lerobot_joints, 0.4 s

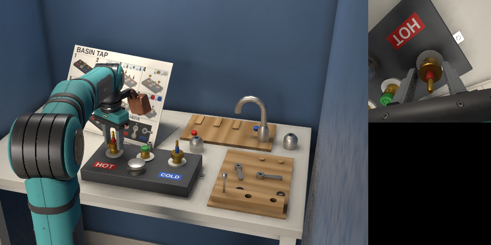R joints -15 -3 108 0 76 37, 595 143 79, -1 0 -100, 37 93 -1, 46. Camera -547 -460 837, 84 27 -47, 31 -95 0
{"j1.pos": -15.0, "j2.pos": -3.4, "j3.pos": 107.8, "j4.pos": -0.2, "j5.pos": 76.0, "j6.pos": 36.5, "grip.pos": 42}

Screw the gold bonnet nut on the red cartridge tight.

{"j1.pos": -14.9, "j2.pos": -3.5, "j3.pos": 107.8, "j4.pos": 0.3, "j5.pos": 75.9, "j6.pos": -21.6, "grip.pos": 42}
